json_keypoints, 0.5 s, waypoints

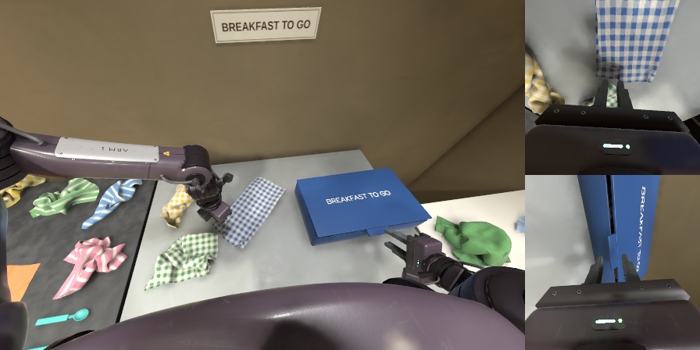R 248 -419 129, 74 2 -67, 67 2 74, 34. L 403 103 88, 0 0 -100, -70 -71 0, 16. Base. Head -8 52. Camera 127 -12 667, 61 -8 -79, -14 -99 0
{"right": {"points": [158.8, -421.8, 209.1, 230.0, -419.4, 108.8, 266.0, -418.4, 148.9]}, "left": {"points": [403.2, 102.9, 208.2, 390.7, 90.4, 88.2, 415.7, 115.7, 88.3]}, "base": [0.0, 0.0, 0.000], "head": [-0.139, 0.906]}

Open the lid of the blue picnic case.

{"right": {"points": [163.8, -422.3, 205.7, 234.9, -419.9, 105.4, 271.0, -418.9, 145.5]}, "left": {"points": [403.0, 103.0, 208.1, 390.5, 90.4, 88.1, 415.5, 115.6, 88.1]}, "base": [0.0, -0.1, -0.001]}
